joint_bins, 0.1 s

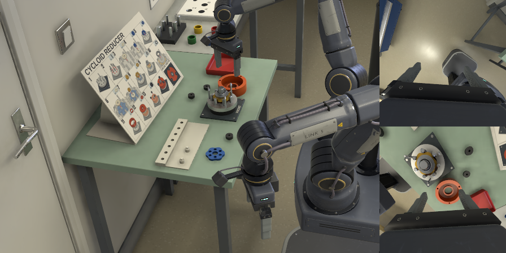R joints 15 21 19 92 -28 71 -47, 468 -274 118, 0 0 -100, 86 -51 0, 80. L joints 7 -21 -27 104 -26 84 -4, 202 461 200, 0 0 -100, 47 -88 0, 110. Torso joints 405. Base. Camera -10 1367 1186, 29 -74 -61, -95 -30 -9

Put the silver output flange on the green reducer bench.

119 131 130 129 127 128 139 109 128 128 128 128 128 128 128 255 128 128 128 128
